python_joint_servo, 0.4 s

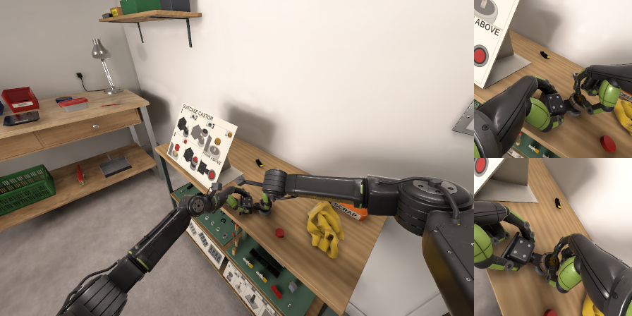R joints 85 29 -102 89 -132 69 -93, 585 -127 42, -1 1 -100, 97 -24 -1, 6, tips 16 33 106, 20 63 107, 6 44 65, -10 41 58, -22 41 52. L joints 41 13 -43 70 66 -37 33, 594 -55 31, -8 -82 -56, -99 11 -1, 45, tips 16 -17 124, 25 -77 126, 9 -77 125, -10 -43 56, -22 -41 51. Torso joints 388. Base. Camera 109 -3 575, 83 -2 -56, -3 -100 0
right.servo_j([1.479, 0.502, -1.787, 1.548, -2.311, 1.201, -1.622])
right.gripper.move(0.006)
right.move_thumb(0.016, 0.033, 0.106)
right.move_index(0.020, 0.063, 0.107)
right.move_middle(0.006, 0.044, 0.065)
right.move_ring(-0.010, 0.041, 0.058)
right.move_little(-0.022, 0.041, 0.052)
left.servo_j([0.714, 0.227, -0.754, 1.220, 1.151, -0.644, 0.569])
left.gripper.move(0.045)
left.move_thumb(0.016, -0.017, 0.124)
left.move_index(0.025, -0.077, 0.126)
left.move_middle(0.009, -0.077, 0.125)
left.move_ring(-0.010, -0.043, 0.056)
left.move_little(-0.022, -0.041, 0.051)
torso.move(0.388)
base.move(0.000, 0.000, 0.000)

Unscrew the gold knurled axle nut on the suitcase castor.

right.servo_j([1.596, 0.595, -1.956, 1.548, -2.105, 0.734, -2.153])
right.gripper.move(0.009)
right.move_thumb(0.015, 0.030, 0.106)
right.move_index(0.027, 0.065, 0.107)
right.move_middle(0.006, 0.044, 0.066)
right.move_ring(-0.010, 0.040, 0.059)
right.move_little(-0.022, 0.041, 0.053)
left.servo_j([0.708, 0.225, -0.759, 1.207, 1.163, -0.640, 0.539])
left.gripper.move(0.030)
left.move_thumb(0.015, -0.069, 0.101)
left.move_index(0.022, -0.048, 0.117)
left.move_middle(0.005, -0.052, 0.116)
left.move_little(-0.021, -0.041, 0.051)
torso.move(0.386)
